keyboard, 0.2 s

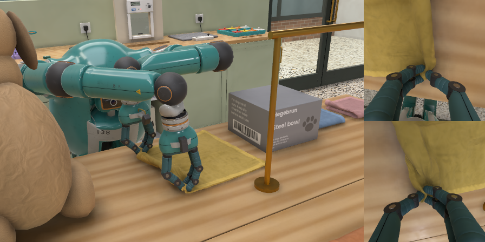R -7 443 694, 10 99 -2, 93 -9 34, 0, tips 0 -8 145, 12 6 146, -12 5 147. L -133 442 885, 7 100 4, -86 8 -51, 0, tips 0 9 145, 12 -6 146, -12 -7 146. Camera 463, -1 38 93, 100 3 0

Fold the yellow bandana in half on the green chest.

R> d1 r19 s4 k2 q3 l1 L> d1 r19 k1 e3 j1
